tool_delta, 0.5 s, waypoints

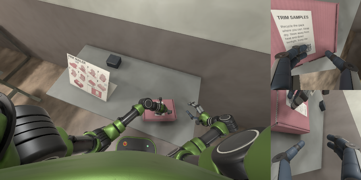R 385 789 266, -51 40 76, 0 -88 47, 60, tips 0 -39 145, 12 38 147, -12 38 147. L 219 865 255, 41 91 3, 90 -40 -19, 48, tips 0 33 145, 12 -32 147, -12 -31 146. Base. Camera 971, 0 89 46, 100 0 0

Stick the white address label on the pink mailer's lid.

R499500500500501500501t500500500i500500500m500500500 L510453436499500500503t500500500i500497500m500498501 B500500500
